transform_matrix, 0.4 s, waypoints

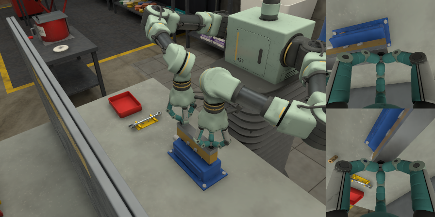R 468 34 166, 0 0 -100, 100 10 0, 8, tips 0 -12 132, 10 6 132, -10 6 132. L 467 185 166, 0 -1 -100, -31 95 -1, 8, tips 0 13 132, 10 -5 132, -11 -6 133. Base. Camera 893 621 777, -40 -69 -60, -83 55 -7
right matrix: -0.098 0.995 0.002 0.468 0.995 0.098 -0.001 0.034 -0.001 0.002 -1.000 0.166; gripper: 0.008; thumb: 0.000 -0.012 0.132; index: 0.010 0.006 0.132; middle: -0.010 0.006 0.132
left matrix: -0.949 -0.314 0.004 0.467 -0.314 0.949 -0.005 0.185 -0.002 -0.006 -1.000 0.166; gripper: 0.008; thumb: 0.000 0.013 0.132; index: 0.010 -0.005 0.132; middle: -0.011 -0.006 0.133
base: 0.000 0.000 0.000

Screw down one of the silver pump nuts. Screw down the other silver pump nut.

right matrix: 0.744 0.668 -0.002 0.468 0.668 -0.744 -0.002 0.034 -0.003 0.001 -1.000 0.165; gripper: 0.000; thumb: 0.000 -0.010 0.130; index: 0.006 0.003 0.130; middle: -0.008 0.005 0.130
left matrix: -0.815 0.579 -0.003 0.468 0.579 0.815 -0.007 0.185 -0.002 -0.008 -1.000 0.166; gripper: 0.000; thumb: 0.000 0.010 0.131; index: 0.007 -0.004 0.130; middle: -0.007 -0.004 0.130
